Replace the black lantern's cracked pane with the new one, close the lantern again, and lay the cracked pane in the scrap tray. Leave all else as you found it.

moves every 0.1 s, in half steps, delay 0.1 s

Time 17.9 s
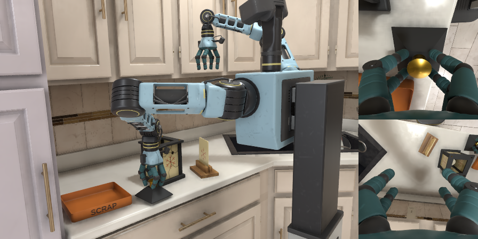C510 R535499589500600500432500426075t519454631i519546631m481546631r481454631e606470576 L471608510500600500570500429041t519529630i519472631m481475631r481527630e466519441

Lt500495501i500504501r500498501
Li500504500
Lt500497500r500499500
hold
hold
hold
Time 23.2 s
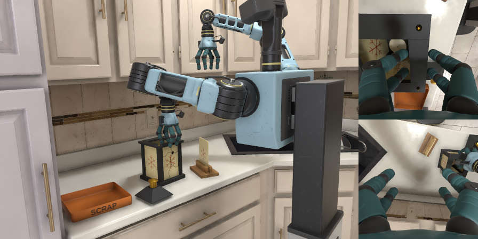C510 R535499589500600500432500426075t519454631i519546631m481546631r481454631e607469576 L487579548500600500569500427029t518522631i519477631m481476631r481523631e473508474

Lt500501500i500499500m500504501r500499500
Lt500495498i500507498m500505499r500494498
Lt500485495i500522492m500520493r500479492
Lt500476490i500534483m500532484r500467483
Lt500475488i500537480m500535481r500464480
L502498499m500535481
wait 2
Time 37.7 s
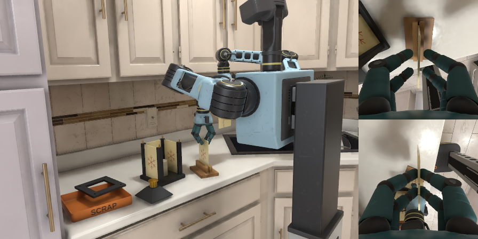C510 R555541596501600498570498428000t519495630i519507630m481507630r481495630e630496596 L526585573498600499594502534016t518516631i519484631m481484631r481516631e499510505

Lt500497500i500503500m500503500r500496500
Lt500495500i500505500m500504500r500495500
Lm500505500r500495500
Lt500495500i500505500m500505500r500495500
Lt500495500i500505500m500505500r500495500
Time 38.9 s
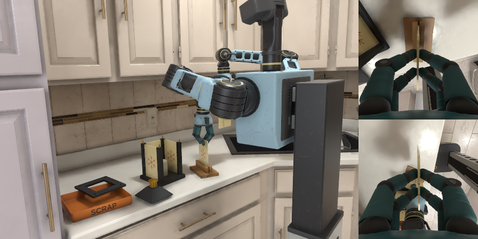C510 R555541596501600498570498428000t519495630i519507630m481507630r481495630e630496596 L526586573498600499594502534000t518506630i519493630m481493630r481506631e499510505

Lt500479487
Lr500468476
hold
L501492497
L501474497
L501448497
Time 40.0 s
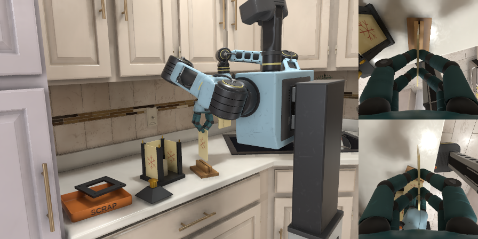C510 R555541596501600498570498428000t519495630i519507630m481507630r481495630e630496596 L526568573498600500594502533000t518505630i519493630m481493630r481505630e499502503

L477392482499522498500
L468408477499528498500
L460422472500534500500
L453438466500540500500
L446452460498546501500
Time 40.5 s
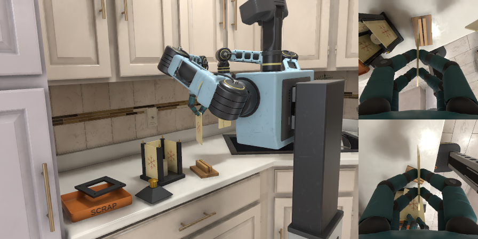C510 R555541596501600498570498428000t519495630i519507630m481507630r481495630e630496596 L519548569499600500599501514000t518505630i519493630m481493630r481505630e495494496

L441462458498550501500
L436468458498552501500
L436472456500554500500
L436472456500554500500
L437474455500556500500
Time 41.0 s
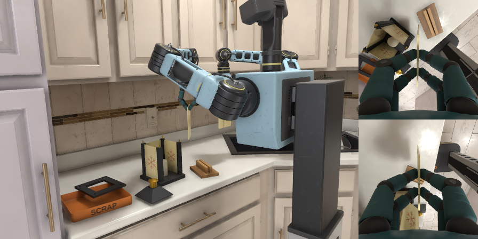C510 R555541596501600498570498428000t519495630i519507630m481507630r481495630e630497596 L509542562499600500599502483000t518505630i519493630m481493630r481505630e489493489

L436474456500556500500t500480488i500533476e468496455
L437472455498556501500e470498456
L436472456498554501500
L437472455500554500500
L441482458500550500500
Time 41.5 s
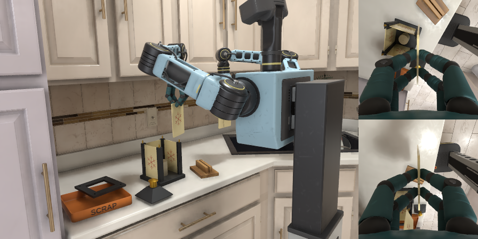C510 R555541596501600498570498428000t519495630i519507630m481507630r481495630e630496596 L495536553499600501584502446000t518506630i519493630m481493630r481505630e481493478

L448502464500544500500
L459522470498534501500
L474540479498522501500
L486544488501514502500
L495532493501506502500
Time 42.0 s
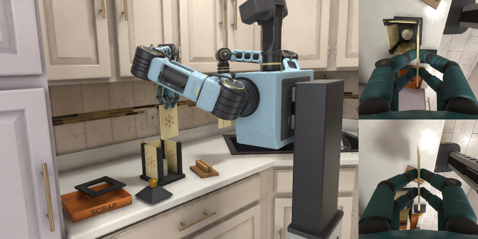C510 R555541596501600498570498428000t519495630i519507630m481507630r481495630e630496596 L487540548499600501570502428000t518506630i519493630m481493630r481505630e476496473

L500518496
L500504496500500500500
hold
hold
L502514495
L501526493
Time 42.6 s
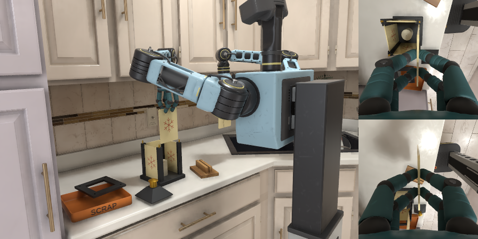C510 R555541596501600498570498428000t519495630i519507630m481507630r481495630e630496596 L487542548499600501569502428000t518506630i519493630m481493630r481505630e476498472

L503536492500498500500
Rt500518490i500466474m500466474r500531476 L501536493
L502534495
L500528496
L501520497
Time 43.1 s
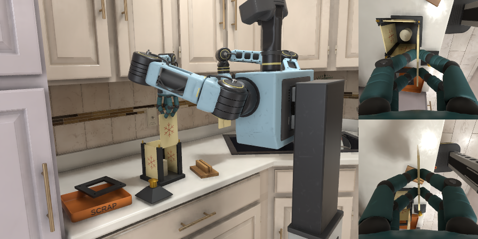C510 R555541596501600498570498428000t519494630i519507630m481507630r481495630e630496596 L487548548499600501570502428000t518506630i519493630m481493630r481505630e474500472

hold
hold
Lt500481489i500533475m500533475
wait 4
L503498497
hold
hold
hold
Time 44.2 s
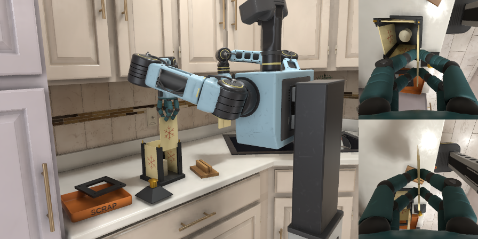C510 R555541596501600498570498428000t519494630i519507630m481507630r481495630e630496596 L487551548499600501570502428000t518506630i519493630m481493630r481505630e474501472

L501526497
L501554497e494518502
L501586497e493526503
L501602497e491536504
L500612496
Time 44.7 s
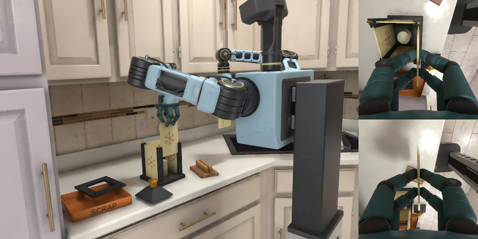C510 R555541596501600498570498428000t519494630i519507630m481507630r481495630e630496596 L487561548499600501570502428000t518506630i519493630m481493630r481505630e473504472

L500612496
L500608496
L502598495
L503576497
L503556497t500485492i500526483m500526483r500475483
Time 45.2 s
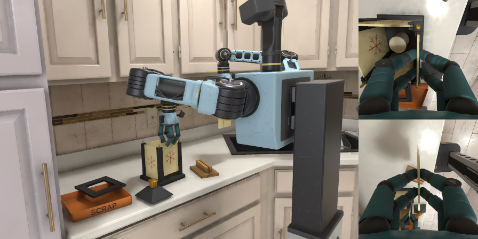C510 R555541596501600498570498428000t519494630i519507630m481507630r481495630e630497596 L487581548499600501570501428000t518506630i519493630m481493630r481505630e471513473

Lt500495498i500510496m500510496r500491496
L502518495t500501500i500499500m500499500r500501500
Lt500503500i500497500m500497500r500503500
Lt500505500i500496499m500496499r500506500
Lt500509501i500494500m500494500r500510501
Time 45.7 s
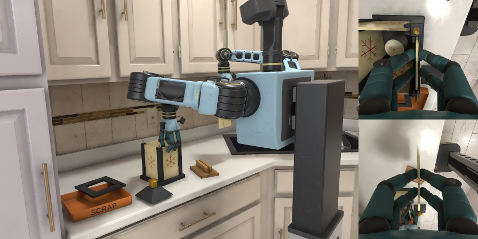C510 R555541596501600498570498428000t519494630i519507630m481507630r481495630e630497596 L488586548499600501570502428003t518509630i519489631m481489630r481508630e471515474

Lt500507501
Lr500505501
Lr500502500
L499498498
hold
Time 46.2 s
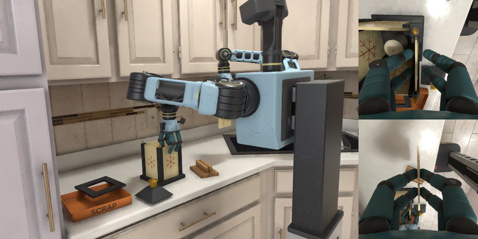C510 R555541596501600498570498428000t519494630i519507630m481507630r481495630e630497596 L488586548499600501570502428015t518515631i519484631m481484631r481516631e471515474

hold
hold
hold
L500472496
L500446496t500507500i500493500m500494500r500506500
L496418495t500514500i500487500m500487500r500513500
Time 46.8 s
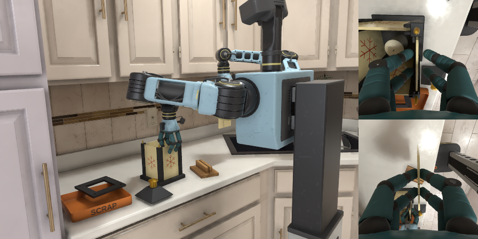C510 R555541596501600498570498428000t519494630i519507630m481507630r481495630e630497596 L488584548499600501570502428015t518516631i519484631m481484631r481516631e471514473

L490404491i500488500
L474406479t500507500m500492500e499458472
L455420467
L431450449
L410478436
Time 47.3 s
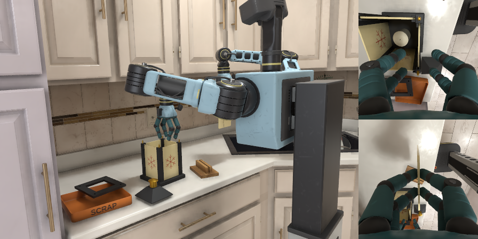C510 R555541596501600498570498428000t519494630i519507630m481507630r481495630e630497596 L483568545499600502570502428041t518529631i519472631m481472631r481529631e471507467

L392504424497498499500
L380518416
L376528414
L374530412498496501500
L374532412e493520433
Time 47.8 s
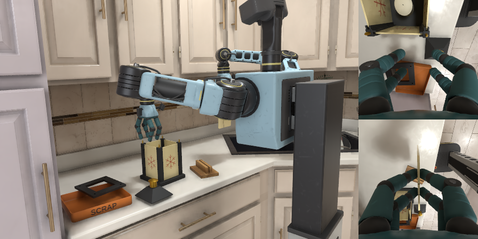C510 R555541596501600498570498428000t519494630i519507630m481507630r481495630e630497596 L464568532500600501570501429041t518529631i519471631m481471631r481529631e467510455

L375534412e495520443
L382540417498498501500e497518458
L392550424
L407564435
L423578446500498500500
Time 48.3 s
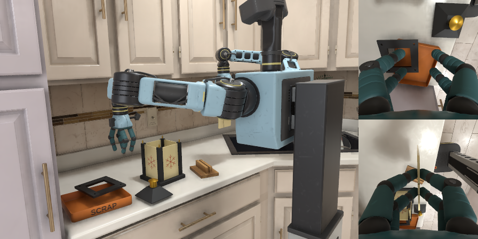C510 R555541596501600498570498428000t519494630i519507630m481507630r481495630e630496596 L439577515500600500571500430041t518529631i519471631m481471631r481529631e466515443

L441594458
L458604468
L474598479
L488584488
L496554495
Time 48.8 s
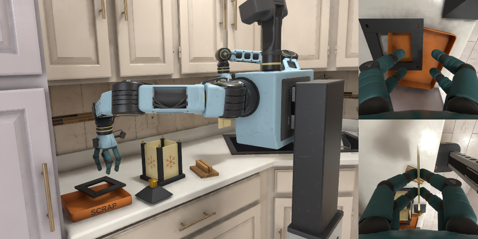C510 R554541596501600498570498428000t519494630i519507630m481507630r481495630e630496596 L428594508501600500572499430041t518529631i519471631m481471631r481529631e466522443

hold
L502510499
hold
hold
hold
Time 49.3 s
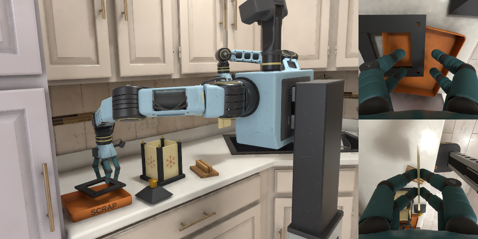C510 R555541596501600498570498428000t519494630i519507630m481507630r481495630e630496596 L428600507500600500572500430041t518529631i519471631m481471631r481529631e466524444

hold
hold
hold
L503498501
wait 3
L504514498
L504530498
L504546498500498500500
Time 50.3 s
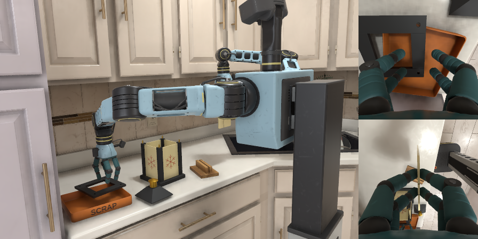C510 R555541596501600498570498428000t519494630i519507630m481507630r481495630e630496596 L428601508500600500572500430041t518529631i519471631m481471631r481529631e466524444

L502554499
L502552499
L502544499
L504528498
L504514498501500502500
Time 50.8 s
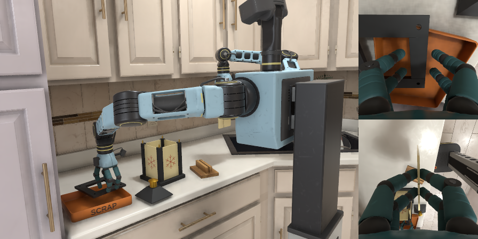C510 R554541596501600498570498428000t519494630i519507630m481507630r481495630e630496596 L428610508501600500572500431041t518529631i519471631m481471631r481529631e466528446

hold
Lt500496500i500505500m500505500r500495500
L501500497
Lt500496500i500505500r500495500
Lt500496500i500505500m500505500r500495500
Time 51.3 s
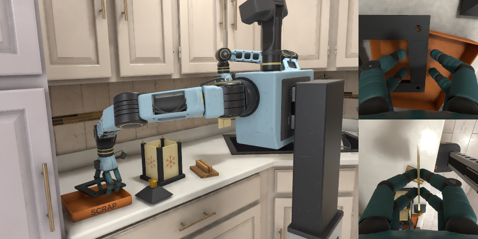C510 R555541596501600498570498428000t519494630i519507630m481507630r481495630e630496596 L428612508500600500572500431036t518526631i519474631m481474631r481526631e466529446

Lt500496500i500505500m500505500r500495500
Lt500496500i500505500r500495500
Lt500496500i500499500m500499500r500499500
Rt500518491m500465473 Lt500496499i500508498m500508498r500492498
Lt500487495i500523491m500523491r500478491
Lt500479490i500536481m500535482r500466482
Lt500477489i500537479m500537480r500464480
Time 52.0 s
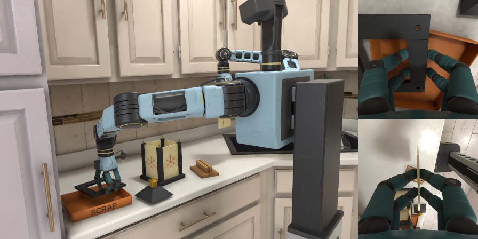C510 R555541596501600498570498428000t519494630i519506630m481507630r481494630e630496596 L428612508500600500572500431024t518520630i519480631m481480631r481520631e466529446

Lm500536480
L502498499i500536480
Lt500478490
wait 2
L504492498501500502500
L504484498504500505500
L504464498
L504442498
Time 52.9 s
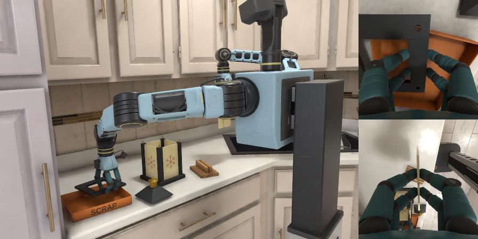C510 R554541596501600498570498428000t519494630i519506630m481507630r481494630e630496596 L428610508498600501573502431023t518519630i519480631m481480631r481520631e466528445

L508414503e497462484
L516392506e500454489
L527382517
L538384523
L551392533500502500500
